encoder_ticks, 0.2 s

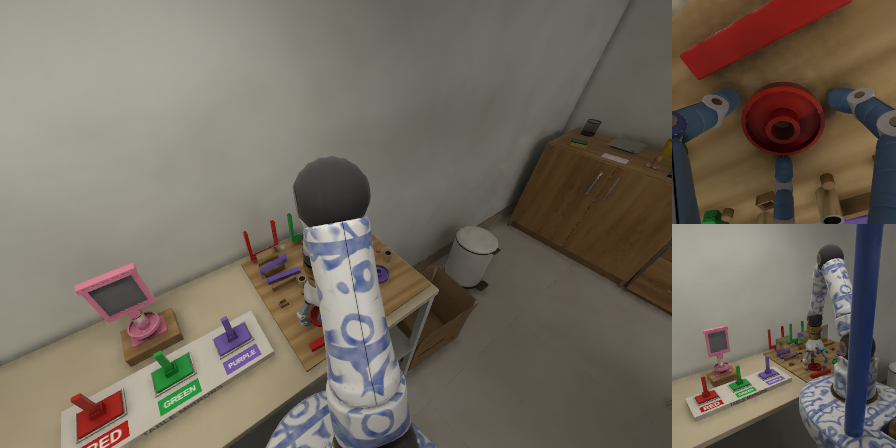R joints 19 32 -3 123 3 26 -54, 414 -142 886, 0 0 -100, 87 49 0, 82, tips 0 -50 147, 43 25 147, -42 24 146. Torso joints 584. Base. Camera 9 101 1618, 62 -45 -65, -59 -81 0
2266,2407,2015,3443,2083,2342,1434,82,0,-50,147,43,25,147,-42,24,146,584,0,0,2048

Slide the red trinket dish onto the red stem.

2267,2410,2015,3442,2084,2339,1434,83,0,-50,147,43,24,147,-42,25,146,584,0,0,2048
